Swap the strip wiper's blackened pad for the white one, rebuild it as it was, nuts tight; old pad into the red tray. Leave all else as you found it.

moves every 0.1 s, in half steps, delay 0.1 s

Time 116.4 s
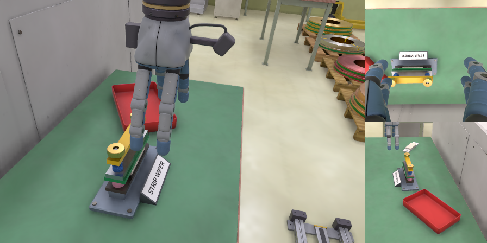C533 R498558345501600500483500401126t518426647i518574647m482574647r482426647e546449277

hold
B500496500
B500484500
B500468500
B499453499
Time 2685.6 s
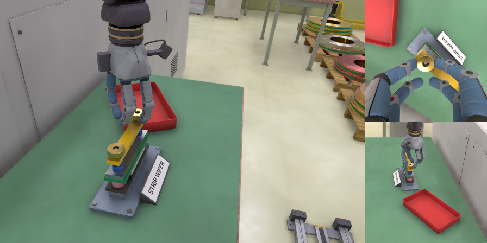C533 R480576373500600500558500419025t519479647i518520647m482512644r482487644e536457322

Rt500513495i501485495m500493497r500507497
R500500500500504500500t500506498i501492498m500498499r500502499
R500500500500508500500t500499500i500500501m500504501r500496501
R498500502500520500500i500501500r500494502
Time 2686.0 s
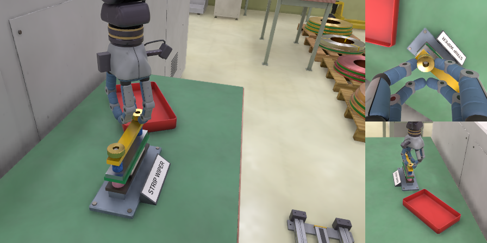C533 R479576373500600500557500417024t519480647i518520647m482508642r482492642e536457322

R498500504500534500500t500499500m500505502
R497500508498560500500i500501499m500504501r500496501
R498500514498588500500t500499500i500501500r500497501
R498500516498608500500t500496500i500505500m500506501r500494501
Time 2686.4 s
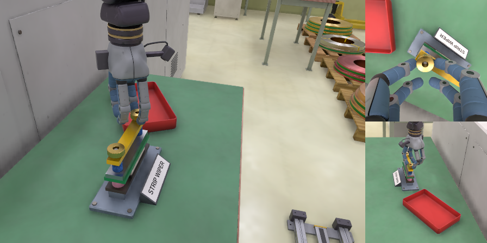C533 R479576374500600500528500404029t519477647i518522647m482513644r482486644e535458323

R502500516500614500500t500493500i500507500m500511502r500489502
R504500516500616500500t500495500i500506500m500512502r500489502
R508500517498616498500i500503500r500491502
R512500515498616500500m500506501
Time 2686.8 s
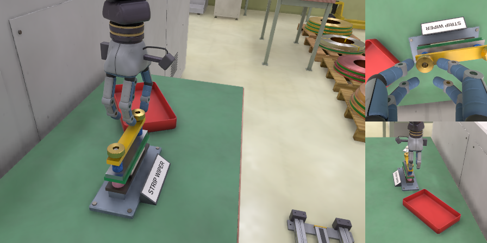C533 R479576377500600500460500408040t519471647i518527647m482522646r482477645e535458324

R514500513500616500500t500501500
R515500508500616500500
R517502504498616498500r500499500
R518500502498616500500
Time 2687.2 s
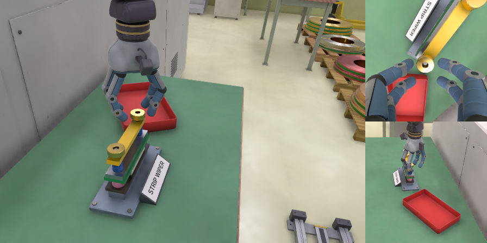C533 R482576380500600500403500476040t519472647i518528647m482528646r482473647e537458326

R518500498500616500500
R518500496500616500500
R515500490498616500500
R513500488498616500500
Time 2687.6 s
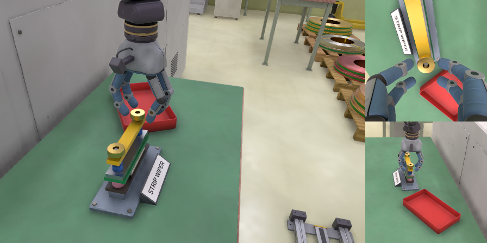C533 R485576380500600500411500545040t519472647i518528647m482528646r482472647e538457325

R509500487498616500500
R506502485500616498500
R504500481500616498500
R500500482500616500500
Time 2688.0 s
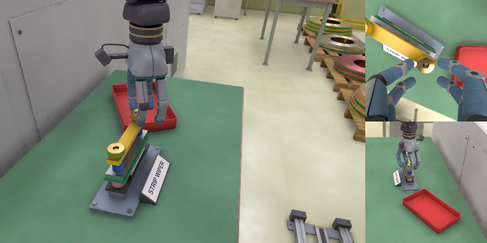C533 R488576377500600500481500598040t519472647i518528647m482528646r482472647e540455323

R498500482498616500500
R494500485498616500500
R490500485498616500500
R486500487500616500500
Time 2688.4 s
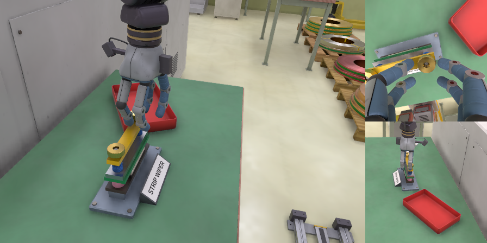C533 R487576373500600500558500581040t519472647i518528647m482528646r482472647e540455321

R485500490500616500500
R483500494500616500500
R484500498498616500500
R482500500498616500500
